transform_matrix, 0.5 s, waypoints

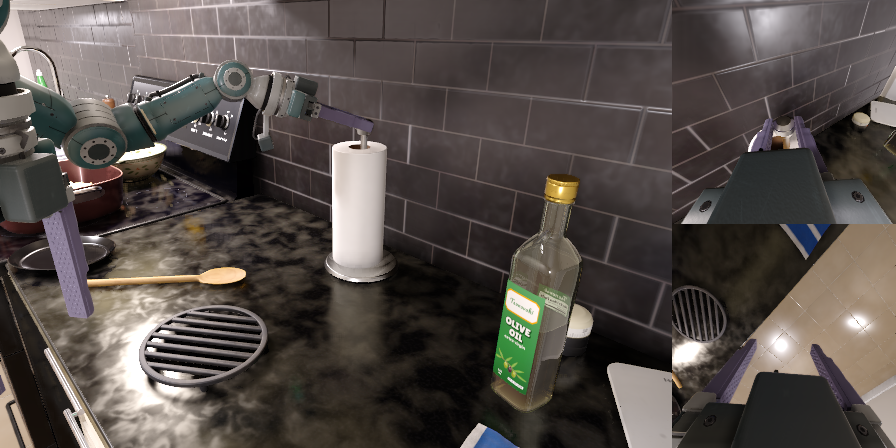R 295 23 230, 0 0 -100, 0 -100 0, 80. L 469 591 282, 87 37 -33, 39 -92 0, 30. Camera 555 -212 436, -15 91 -39, 99 16 0
right matrix: 1.000 0.000 0.000 0.295 0.000 -1.000 0.001 0.023 0.000 -0.001 -1.000 0.230; gripper: 0.080
left matrix: 0.307 0.389 0.868 0.469 0.129 -0.921 0.367 0.591 0.943 -0.001 -0.333 0.282; gripper: 0.030

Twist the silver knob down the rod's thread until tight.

right matrix: 1.000 0.000 0.000 0.294 0.000 -1.000 0.000 0.023 0.000 0.000 -1.000 0.229
left matrix: 0.333 0.070 0.940 0.467 0.023 -0.998 0.066 0.590 0.943 0.000 -0.334 0.280; gripper: 0.043
